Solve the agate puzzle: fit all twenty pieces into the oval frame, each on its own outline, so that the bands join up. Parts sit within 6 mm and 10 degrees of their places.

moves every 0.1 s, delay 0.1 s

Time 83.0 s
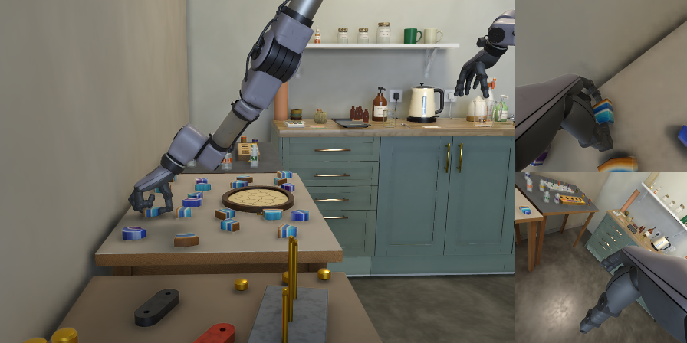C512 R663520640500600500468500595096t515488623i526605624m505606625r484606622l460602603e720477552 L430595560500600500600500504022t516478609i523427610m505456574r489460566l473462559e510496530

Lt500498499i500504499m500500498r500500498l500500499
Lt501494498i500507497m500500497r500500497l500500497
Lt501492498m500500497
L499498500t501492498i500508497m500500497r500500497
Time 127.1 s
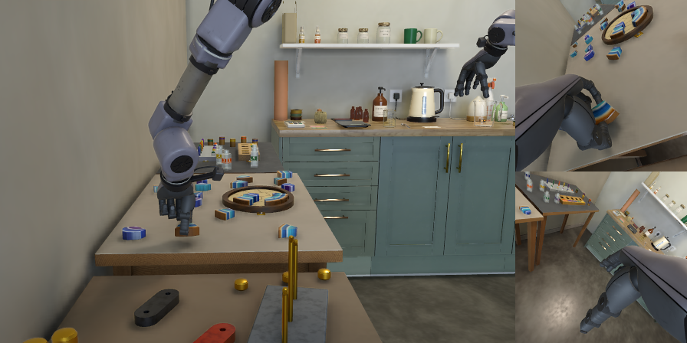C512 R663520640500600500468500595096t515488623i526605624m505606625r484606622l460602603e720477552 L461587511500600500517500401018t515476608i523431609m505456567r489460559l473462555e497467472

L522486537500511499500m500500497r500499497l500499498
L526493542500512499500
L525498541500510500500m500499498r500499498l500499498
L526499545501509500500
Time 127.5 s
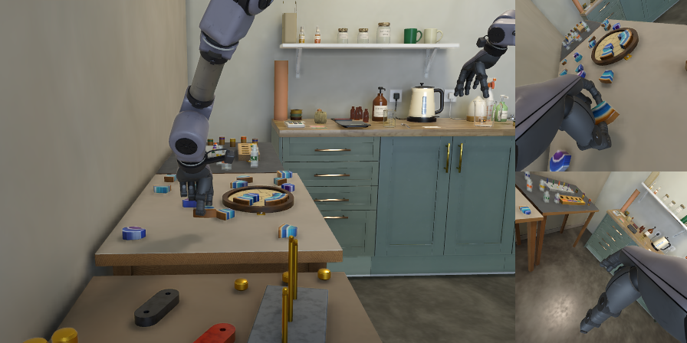C512 R663520640500600500468500595096t515488623i526605624m505606625r484606622l460602603e720477552 L472583528501600500500500400018t514476608i523431610m505456564r488459557l473461553e499467470

L526499548501508501500
L527499550500508501500m500499499r500499499l500499499
L528500549500507501500
L527501549500506501500
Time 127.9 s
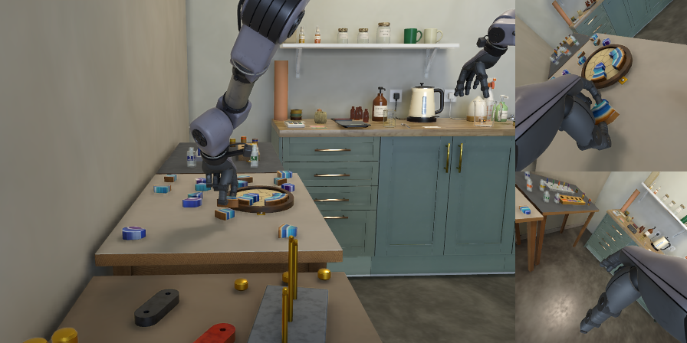C512 R663520640500600500468500595096t515488623i526605624m505606625r484606622l460602603e720477552 L483583549500600500489500401018t514476608i523431610m505455563r488457555l472460551e510481474

L528501549500507500500
L525503546500507500500
L523505543500506500500
L518507534500505500500
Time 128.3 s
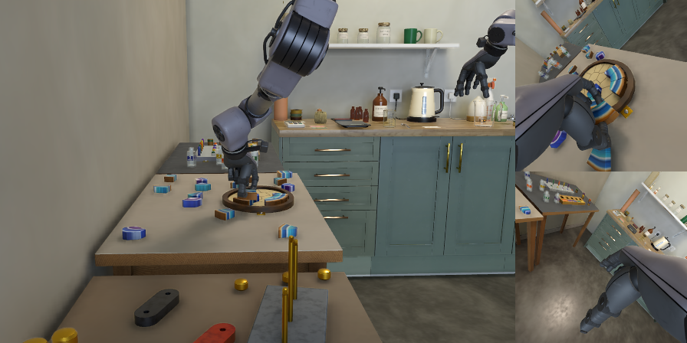C512 R663520640500600500468500595096t515488623i526605624m505606625r484606622l460602603e720477551 L493584568500600500480500402018t514476608i523431610m505455563r488457555l472460551e519491484

L512508522500504500500
L506506511
L502503504501501500500
L500500500
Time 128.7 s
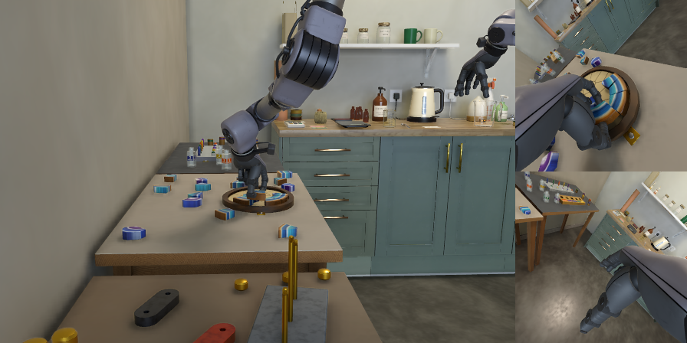C512 R663520640500600500468500595096t515488623i526605624m505606625r484606622l460602603e720477552 L498587577500600500475500403018t514476608i523431610m505455563r488457555l472460551e525498494

L499499500500500500500
hold
hold
L500501499500497500500t503492497
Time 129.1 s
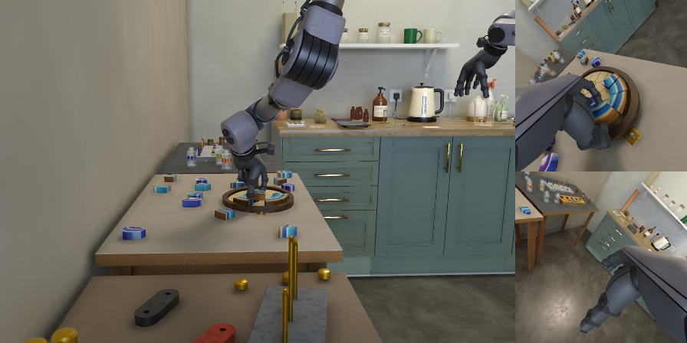C512 R663520640500600500468500595096t515488623i526605624m505606625r484606622l460602603e720477552 L498587577500600500475500403018t514476608i523431610m505455563r488457555l472460551e525498494

L500502499500494500500
L501504499500494500500
L500505500
L499505500
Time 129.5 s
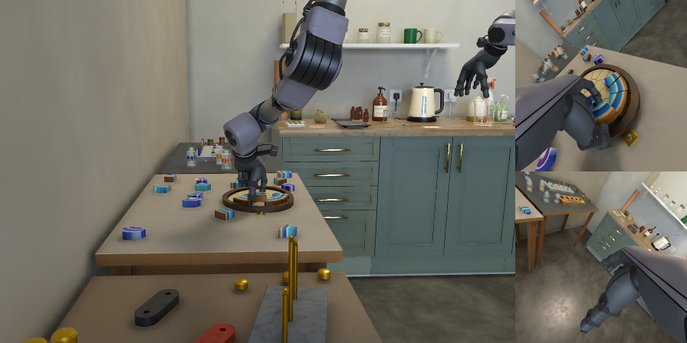C512 R663520640500600500468500595096t515488623i526605624m505606625r484606622l460602603e720477552 L498588576500600500482500402019t515476608i523431610m505455563r488457555l472460551e527498494

L499505500
L500505500
L501505500
L500505500
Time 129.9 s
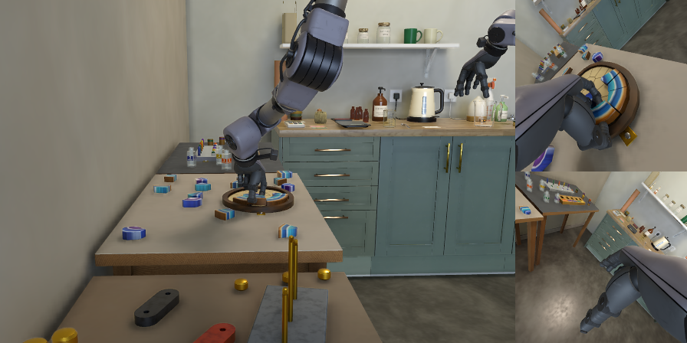C512 R663520640500600500468500595096t515488623i526605624m505606625r484606622l460602603e720477552 L498591576500600500482500402019t515477608i523431610m505455563r488457555l472460551e527499495

L500505500
L500504500
hold
hold
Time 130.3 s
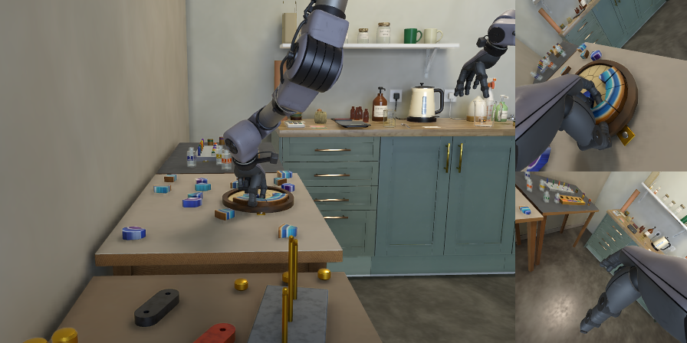C512 R663520640500600500468500595096t515488623i526605624m505606625r484606622l460602603e720477552 L498593576500600500482500402019t515477608i523431610m505455563r488457555l472460551e528500497

Lt502492498i500507498
L500501500t501497499i500503499
Lt500501500i500501500
Li500499500
Lt500501500
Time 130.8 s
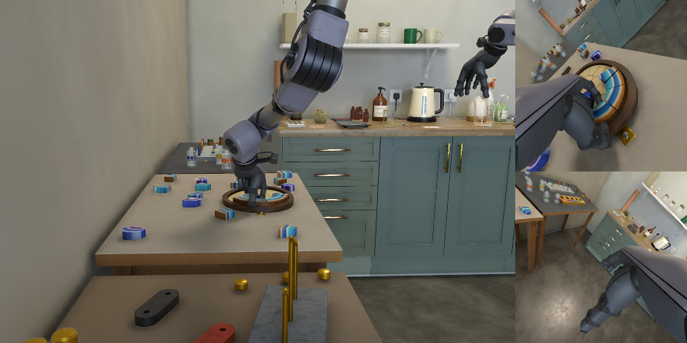C512 R663520640500600500468500595096t515488623i526605624m505606625r484606622l460602603e720477552 L498593576500600500482500402019t515477608i523430610m505455563r488457555l472460551e528500497

Lt500501500i500499500
L500499499t500503501i500498500
L500498500t500506502i501496500
L500495500t500505500
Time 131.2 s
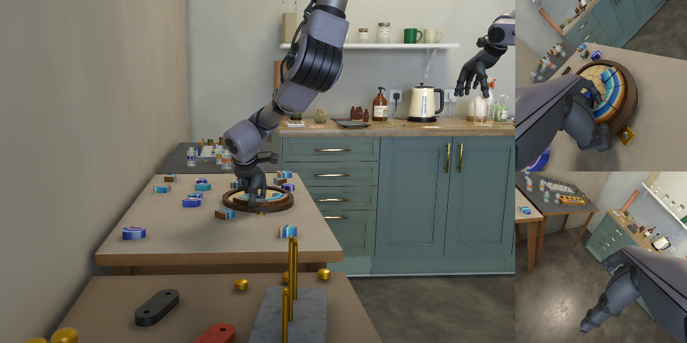C512 R663520640500600500468500595096t515488623i526605624m505606625r484606622l460602603e720477552 L498593576500600500482500402023t515479608i523428610m505455563r488457555l472460551e528500497

L500491499500499500500t500500499i500499500m500501505r500502504l500501503
L502488494500495500500t500501499i500497500m500500506r500501505l500501504
L504486488500489500500t500502500m500500506r500500507l500501504
L507488479500482500500m500500505r500501506l500501505
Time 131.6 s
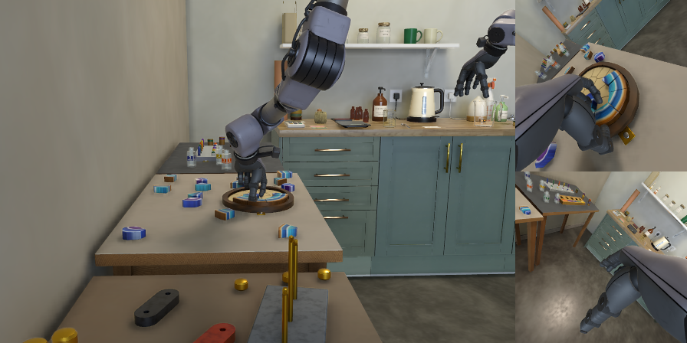C512 R663520640500600500468500595096t515488623i526605624m505606625r484606622l460602603e720477552 L498588575500600500488500401027t515482608i523425610m505455568r488458559l473461554e528499493

L509491472500476500500m500501505r500501505
L511495468500471500500r500502503l500501503
L511499467500469500500m500501503r500501502l500501502
L512501468500470501500
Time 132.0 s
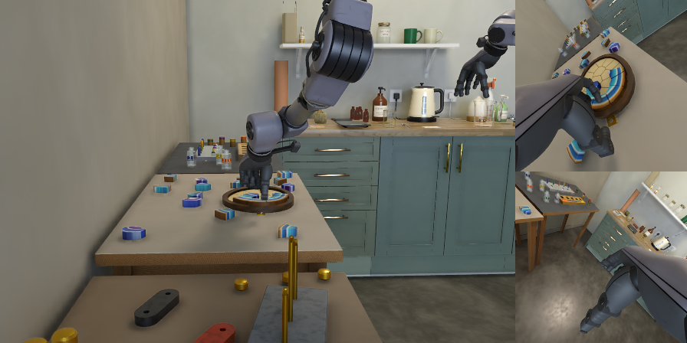C512 R663520640500600500468500595096t515488623i526605624m505606625r484606622l460602603e720477552 L503585561501600500531500405030t515485608i524423610m505456573r489460565l473462559e543494478

L511501469500471501500
L512501468500471500500
L512501468500471500500
L511501469500471501500
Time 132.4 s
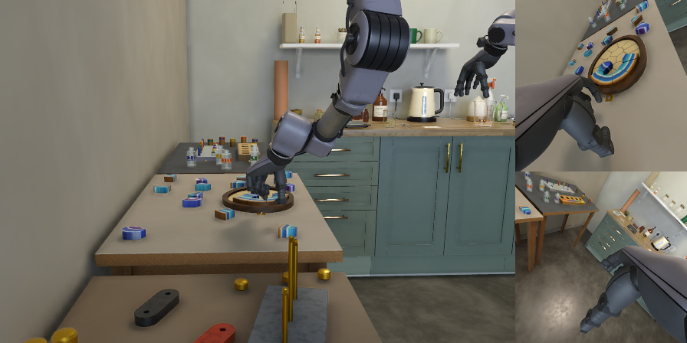C512 R663520640500600500468500595096t515488623i526605624m505606625r484606622l460602603e720477552 L507585548501600500564499423030t515485608i524423610m505456574r489460566l473463560e552491472

L510500469500470501500
L511501466501469500500
L511501467501470500500
L510502468500471500500
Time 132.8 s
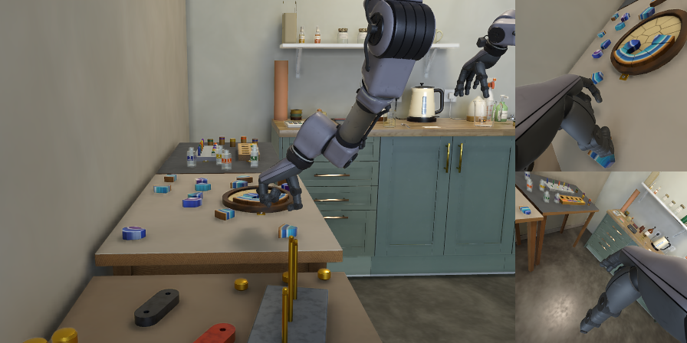C512 R663520640500600500468500595096t515488623i526605624m505606625r484606622l460602603e720477552 L512585534500600500591500459030t515485608i524423610m505456574r489460566l473463560e561487468

L510503472500473500500
L508504478500479500500
L505504484500485500500
L502503492499492500500
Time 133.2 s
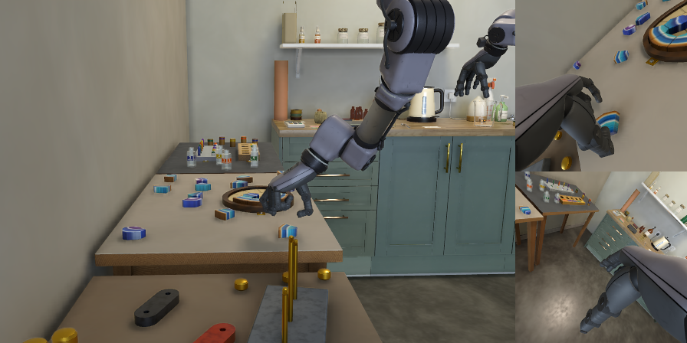C512 R663520640500600500468500595096t515488623i526605624m505606625r484606622l460602603e720477552 L516586523500600500600500494030t515485608i524423610m505456574r489460566l473463560e568484467

L501502497
hold
hold
L500505501
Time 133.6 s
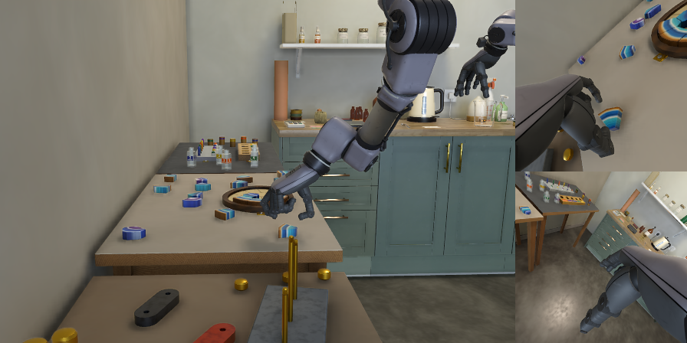C512 R663520640500600500468500595096t515488623i526605624m505606625r484606622l460602603e720477552 L517587522500600500600500498030t515485608i524423610m505456574r489460566l473463560e569485468

L500510501
L499514501
L499515500
L500512500
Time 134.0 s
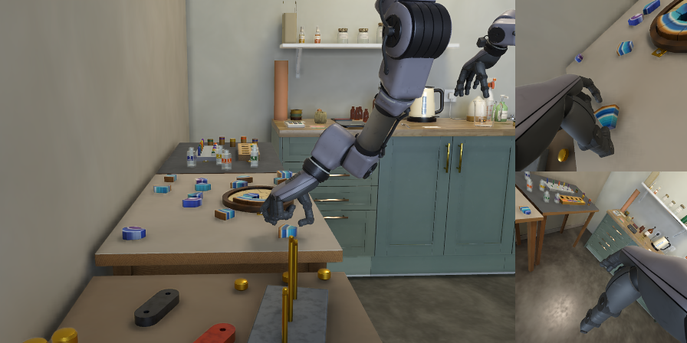C512 R663520640500600500468500595096t515488623i526605624m505606625r484606622l460602603e720477552 L517592522500600500600500498030t515485608i524423610m505456574r489460566l473463560e568487470

L501508500t500498500i500501500
L500504501t500495500i499504500
L500502500
Lt500495500i499505500
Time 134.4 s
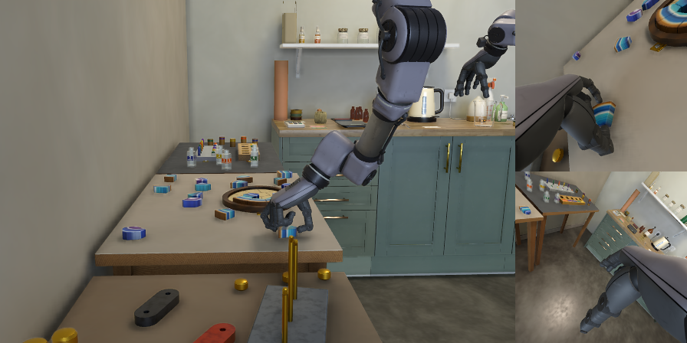C512 R663520640500600500468500595096t515488623i526605624m505606625r484606622l460602603e720477552 L517595522500600500600500498026t515482608i523425610m505456574r489460566l473463560e567488472

Lt500496500i499505500
L500500500t501499500i500502499
Lt501496499i500505498m500500497r500499498l500500498
Lt501492498i499508496r500500497
L500498500m500500497l500500497
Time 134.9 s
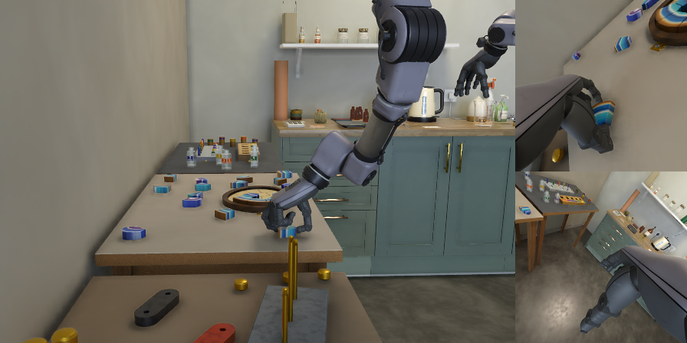C512 R663520640500600500468500595096t515488623i526605624m505606625r484606622l460602603e720477552 L517595522500600500600500498023t515480609i523428610m505456574r489460566l473463559e567488472

L500492500t500491498i499509497m500500497r500500497
L500487501500501500500m500500497r500500497l500500498
L499482508500504500500t501492498m500500497l500500498
L497478518501508500500m500500497r500500497l500500498
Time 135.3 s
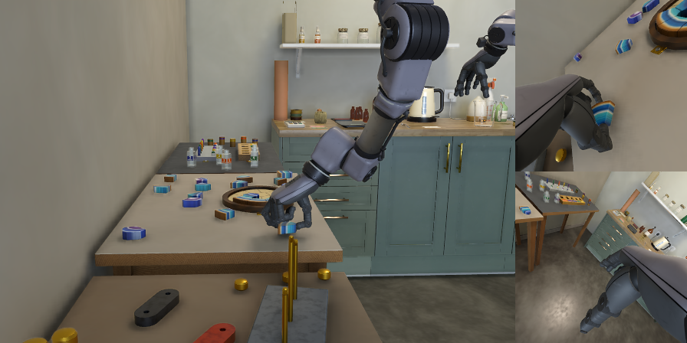C512 R663520640500600500468500595096t515488623i526605624m505606625r484606622l460602603e720477552 L517592522500600500600500498022t514479608i523428610m505456570r489460562l473463556e568487470

L496480529500513500500
L495485539500518500500m500500497r500499497l500499498
L494492546500520500500
L493497547500522500500m500500497r500499498l500499498
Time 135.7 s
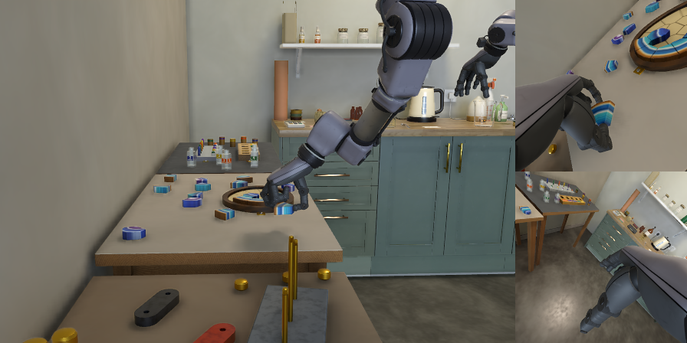C512 R663520640500600500468500595096t515488623i526605624m505606625r484606622l460602603e720477552 L515584534500600500598500479022t515479608i523428610m505456566r489460558l473462554e568487471

L493499549501523500500
L494500547500522500500
L494500548500522500500m500499499r500498499l500499499
L494499549500522500500
